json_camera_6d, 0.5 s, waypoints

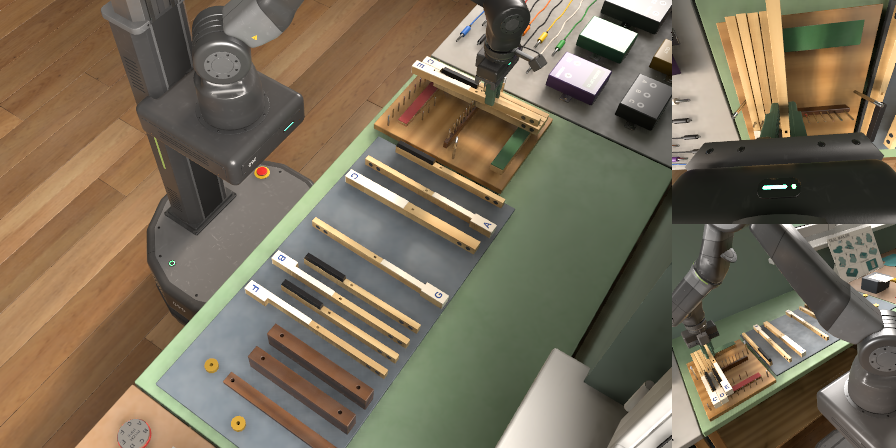R 344 -280 1586, 5 58 81, -58 68 -45, 12. Base. Camera 1258, -1 -56 -83
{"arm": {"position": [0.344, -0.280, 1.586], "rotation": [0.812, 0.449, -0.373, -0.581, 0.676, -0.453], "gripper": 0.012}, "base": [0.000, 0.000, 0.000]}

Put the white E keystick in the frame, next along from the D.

{"arm": {"position": [0.345, -0.274, 1.595], "rotation": [0.812, 0.449, -0.372, -0.581, 0.675, -0.454], "gripper": 0.000}, "base": [0.000, 0.000, 0.000]}
